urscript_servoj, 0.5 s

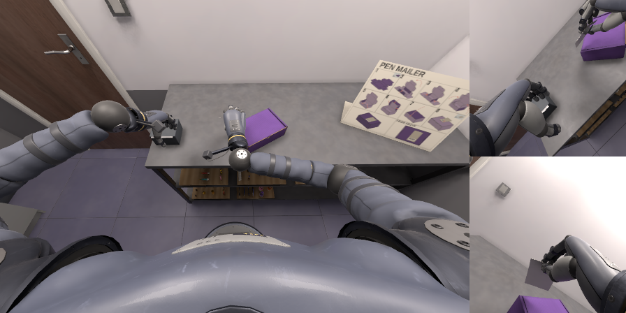R joints 38 22 -77 108 -46 -73 84, 563 -2 996, 79 5 -61, 61 6 79, 0, tips 16 42 123, 22 52 125, 5 53 125, -12 49 120, -27 50 109. L joints 51 64 -61 123 50 -64 42, 489 226 989, -1 0 -100, -95 30 1, 68, tips 15 -6 125, 21 -89 126, 4 -89 126, -13 -91 122, -27 -92 108. Torso joints 766. Base. Head -3 60. Camera 117 -5 1460, 49 -2 -87, -5 -100 0
servoj([0.6706, 0.3927, -1.3439, 1.8833, -0.7951, -1.2788, 1.4663]) # right
rq_move(255) # right
set_thumb([0.016, 0.042, 0.123]) # right
set_index([0.022, 0.052, 0.125]) # right
set_middle([0.005, 0.053, 0.125]) # right
set_ring([-0.012, 0.049, 0.120]) # right
set_little([-0.027, 0.050, 0.109]) # right
servoj([0.8958, 1.1219, -1.0652, 2.1550, 0.8733, -1.1246, 0.7328]) # left
rq_move(75) # left
set_thumb([0.015, -0.006, 0.125]) # left
set_index([0.021, -0.089, 0.126]) # left
set_middle([0.004, -0.089, 0.126]) # left
set_ring([-0.013, -0.091, 0.122]) # left
set_little([-0.027, -0.092, 0.108]) # left
set_torso([0.766])
set_base([0.000, 0.000, 0.0000])
set_head([-0.0517, 1.0527])

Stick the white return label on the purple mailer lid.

servoj([0.8016, 0.7541, -1.2859, 2.0352, -0.3307, -0.8651, 1.3948]) # right
set_thumb([0.017, 0.058, 0.117]) # right
set_index([0.020, 0.040, 0.120]) # right
set_middle([0.005, 0.048, 0.122]) # right
set_little([-0.027, 0.051, 0.109]) # right
servoj([1.0338, 0.7667, -1.1118, 2.0445, 0.8299, -1.3495, 0.7922]) # left
rq_move(74) # left
set_thumb([0.015, -0.005, 0.125]) # left
set_index([0.021, -0.088, 0.125]) # left
set_middle([0.004, -0.088, 0.125]) # left
set_ring([-0.013, -0.088, 0.122]) # left
set_little([-0.027, -0.090, 0.108]) # left
set_base([0.000, 0.000, 0.0003])
set_head([-0.0528, 1.0520])
